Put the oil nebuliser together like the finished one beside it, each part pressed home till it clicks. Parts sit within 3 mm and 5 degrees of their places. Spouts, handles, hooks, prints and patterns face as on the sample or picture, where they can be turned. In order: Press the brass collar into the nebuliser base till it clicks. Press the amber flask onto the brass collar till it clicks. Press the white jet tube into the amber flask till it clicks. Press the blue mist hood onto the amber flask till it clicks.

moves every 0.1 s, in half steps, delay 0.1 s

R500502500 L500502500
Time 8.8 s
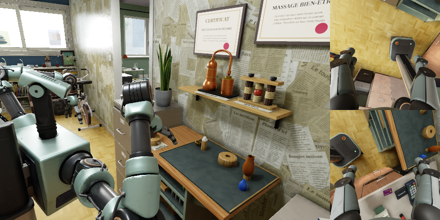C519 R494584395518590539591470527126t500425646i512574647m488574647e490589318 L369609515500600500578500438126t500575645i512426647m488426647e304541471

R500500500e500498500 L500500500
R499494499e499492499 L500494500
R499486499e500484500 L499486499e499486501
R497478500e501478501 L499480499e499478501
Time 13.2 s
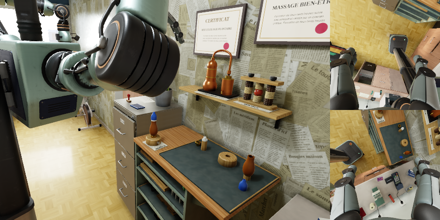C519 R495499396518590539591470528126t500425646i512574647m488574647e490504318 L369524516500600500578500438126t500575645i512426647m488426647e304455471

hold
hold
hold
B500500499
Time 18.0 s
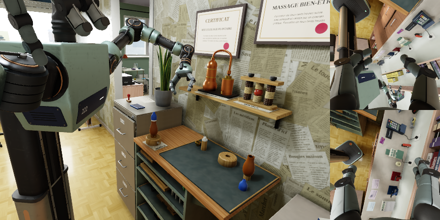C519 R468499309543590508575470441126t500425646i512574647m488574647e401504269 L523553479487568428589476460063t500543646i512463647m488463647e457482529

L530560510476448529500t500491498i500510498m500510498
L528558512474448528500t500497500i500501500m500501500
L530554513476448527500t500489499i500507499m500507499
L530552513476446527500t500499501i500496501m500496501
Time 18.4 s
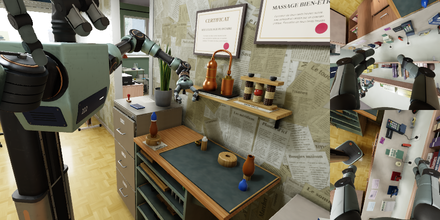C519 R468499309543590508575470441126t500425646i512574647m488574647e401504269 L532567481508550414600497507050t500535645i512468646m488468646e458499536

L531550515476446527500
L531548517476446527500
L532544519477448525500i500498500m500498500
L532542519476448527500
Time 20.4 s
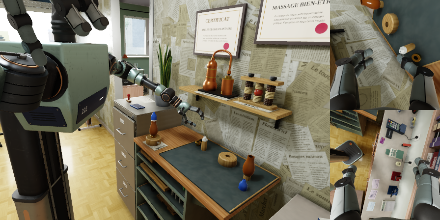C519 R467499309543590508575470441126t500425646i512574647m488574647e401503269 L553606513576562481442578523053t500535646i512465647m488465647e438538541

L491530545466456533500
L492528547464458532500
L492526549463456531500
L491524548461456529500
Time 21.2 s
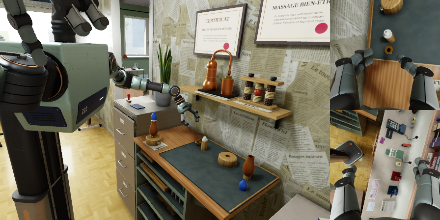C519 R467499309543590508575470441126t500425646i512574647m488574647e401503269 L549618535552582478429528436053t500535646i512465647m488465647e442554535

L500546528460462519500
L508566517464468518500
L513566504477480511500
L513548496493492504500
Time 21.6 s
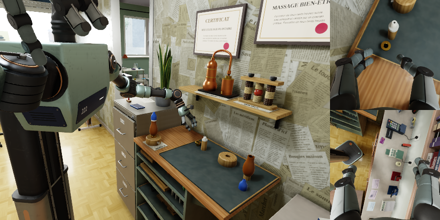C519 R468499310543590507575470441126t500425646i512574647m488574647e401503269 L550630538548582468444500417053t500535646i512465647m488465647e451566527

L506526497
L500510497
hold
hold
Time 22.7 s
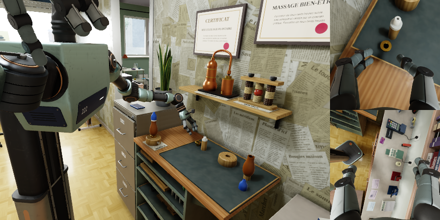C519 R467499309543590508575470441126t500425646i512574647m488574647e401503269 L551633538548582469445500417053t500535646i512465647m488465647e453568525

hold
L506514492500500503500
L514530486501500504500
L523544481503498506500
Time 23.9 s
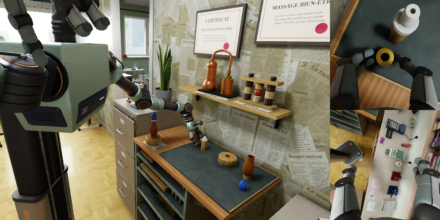C519 R468499309543590507575470441126t500425646i512574647m488574647e401503269 L560650531538589475445500416047t500531645i512468647m488468647e472573510

Lt500496500i500504500m500504500
Li500505500m500505500
hold
Lt500495500i500505500m500505500
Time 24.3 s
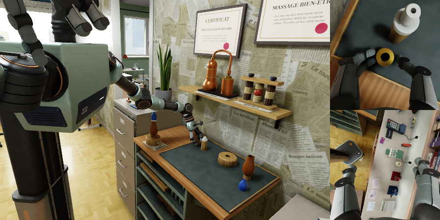C519 R468499309543590508575470441126t500425646i512574647m488574647e401503269 L560650531538589475445500417039t500528645i512472646m488472646e472573509

Lt500495500i500505500m500505500
Lt500501500i500505500m500505500
Lt500499500i500501500m500501500
Lt500494498i500503499m500503499
Lt500488497i500505498m500505498
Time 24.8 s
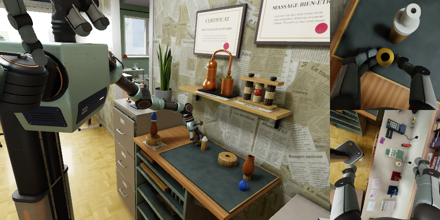C519 R468499309543590508575470441126t500425646i512574647m488574647e401503269 L560650531538589475445500417035t500527646i512475647m488476647e472573509

Lt500486496i500509498m500508498
Li500509498m500508498
Li500510498m500509498
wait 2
L499484501497500494500
L497462500493500490500
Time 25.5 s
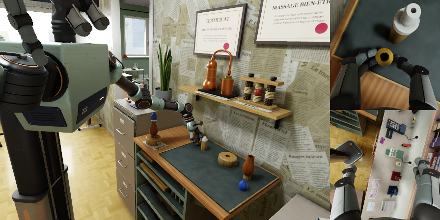C519 R468499309543590508575470441126t500425646i512574647m488574647e401503269 L561649530538589475445500416032t500525645i512475647m488476646e472573509

L496438499490498484500
L496420490488496481500
L498414469488492481500
L501420443489488486500
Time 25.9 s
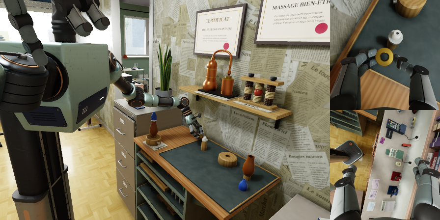C519 R468499310543590508575470441126t500425646i512574647m488574647e401503269 L560635529549582470447500415032t500525645i512475647m488476646e461573517

L503444419493484493500
L507468404497482500500
L517488394500478508500
L530502401503476511500
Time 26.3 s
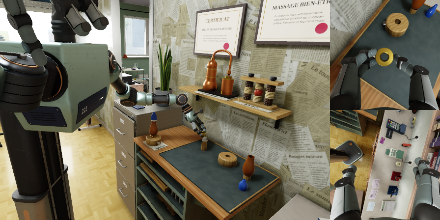C519 R467499309543590507575470441126t500425646i512574647m488574647e400503269 L562624508555580475461498408032t500525645i512475647m488476646e451577517

L549512413503474511500
L566518427503474511500
L577522442504476513500
L584526452505478511500
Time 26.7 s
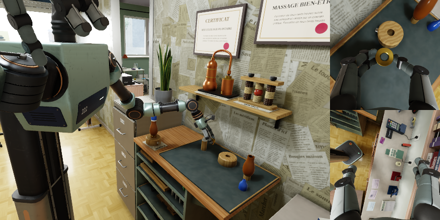C519 R468499309543590507575470441126t500425646i512574647m488574647e400503269 L576628491551585488480498402032t500525645i512475647m488476646e468586494

L583528459504480510500
L574526464503482509500
L551524475503486506500
L527522488503492503500
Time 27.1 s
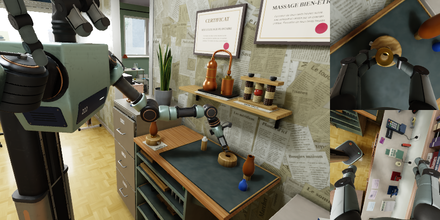C519 R468499309543590507575470441126t500425646i512574647m488574647e401503269 L592634483546589496493499400032t500525645i512475647m488476646e486578479

L511514497
hold
hold
hold
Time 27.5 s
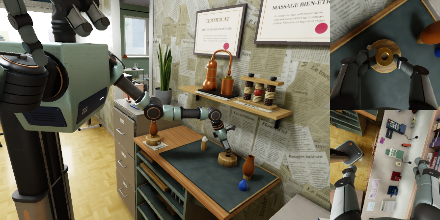C519 R468499309543590507575470441126t500425646i512574647m488574647e401503269 L594635483545589497494500400032t500525645i512475647m488476646e489576477

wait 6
L499500501
hold
L499500501
hold
hold
L500508500
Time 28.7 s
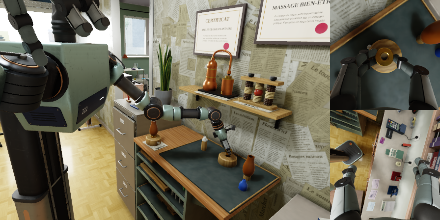C519 R468499309543590508575470441126t500425646i512574647m488574647e401503269 L594636483545589497494500400032t500525645i512475647m488476646e489576477

L500516500
L499518499
L499516499t500491498i500508498m500506499
Lt500497499i500503499m500502499
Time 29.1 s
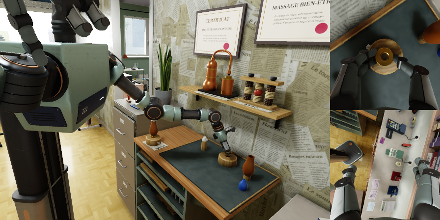C519 R468499309543590508575470441126t500425646i512574647m488574647e401503269 L594639483545589497494500400032t500525645i512475647m488476646e489576477

Lt500501500i500499500m500499500
Lt500502500i500498500m500498500
Lt500503500i500497500m500497500
Lt500504500i500496500m500496500
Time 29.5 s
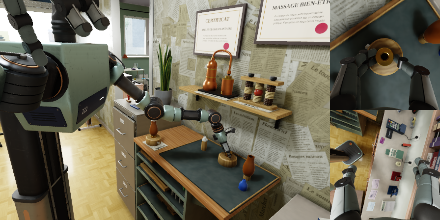C519 R468499309543590508575470441126t500425646i512574647m488574647e401503269 L594639483545589497494500400036t500527646i512473647m488474647e489576477

Lt500504500i500496500m500495500
Lt500503500
L499502501
hold
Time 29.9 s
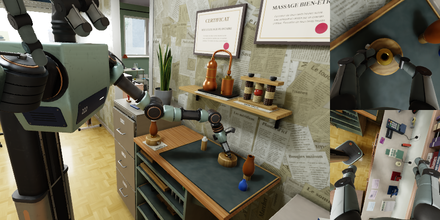C519 R468499309543590508575470441126t500425646i512574647m488574647e401503269 L594639483545589497494500400045t500531646i512470647m488470647e489576477

L499500501
L500490500507500502500
L503478497514500503500t500496500i500505500m500504500
L506478494518500505500t500488500i500513500m500512500
L507488496520500506500t500488500m500512500
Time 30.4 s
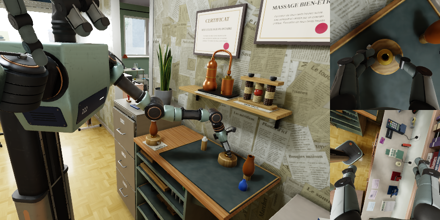C519 R468499309543590508575470441126t500425646i512574647m488574647e401503269 L595637483544590502494505400044t500531646i512470647m488470647e490575475

L507494496513500504500t500488500i500512500m500512500
Lt500497499i500503499m500502499
Lt500493498i500506498m500505499
Lt500499500i500502500m500501500
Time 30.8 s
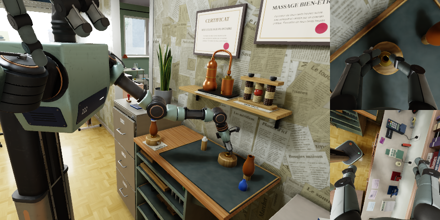C519 R468499309543590508575470441126t500425646i512574647m488574647e401503269 L596635482542590510494514401018t500518645i512483647m488482646e493573472

Lt500495499i500505499m500504499
L497502500t500493497i500506498m500506498
L497508500t500501500i500499500m500500501
L497516500t500499500i500501500m500501500
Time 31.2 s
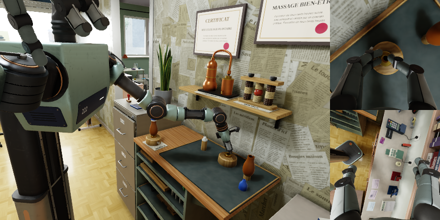C519 R468499309543590508575470441126t500425646i512574647m488574647e401503269 L596635482542590510494514401009t500513644i512488645m488486645e493573472

L497520500t500504502i500498501m500498501
L496522501501500501500t500499500i500501500m500501500
L492530500500500503500
L490538501499500504500t500501501i500500501m500499501
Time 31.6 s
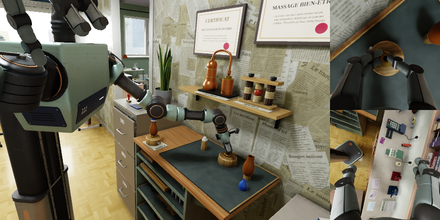C519 R467499309543590508575470441126t500425646i512574647m488574647e401503269 L596637482542590511494515401009t500513644i512488646m488486645e494572471

L487546501498500507500
L486554503i500499500
L486554503497500508500
hold
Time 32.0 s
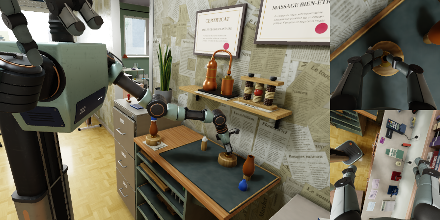C519 R466499309543590508574469441126t500425646i512574647m488574647e401503269 L596638482542590511494515401009t500512643i512487646m488485644e495571471

hold
L484554504
L486550503m500500502
L490526504499500501500t500510503i500493502m500494503
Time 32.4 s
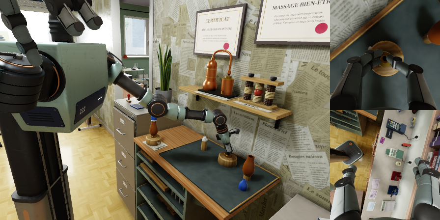C519 R466499309543590508574469441126t500425646i512574647m488574647e401504269 L596638482541590510493514401009t500511643i512487646m488484644e495570471

L496498501499500499500t500523503i500480502m500482503
L499478499497500494500t500531502i500472500m500473502
L497462489495500489500t500530501i500477500m500476501
L496448465492500480500t500515499i500486499
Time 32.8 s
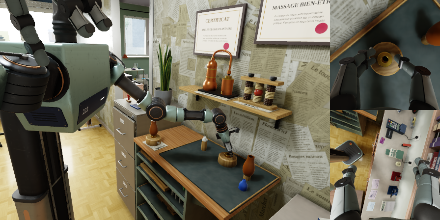C519 R468499310543590507575470441126t500425646i512574647m488574647e400503269 L596633481545589509494513401059t500539646i512463647m488463647e490576472

L497446439489502472500
L498452418488502467500t500501500
L501462409488502467500
L504472410488502467500
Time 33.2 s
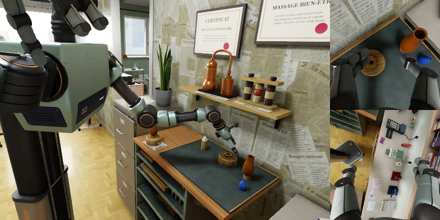C519 R468499309543590508575470441126t500425646i512574647m488574647e400503269 L597622464564577501495506400070t500544645i512457647m488457647e480585466

L503482417489502469500
L499500442493502479500
L499516467495502489500
L499514487
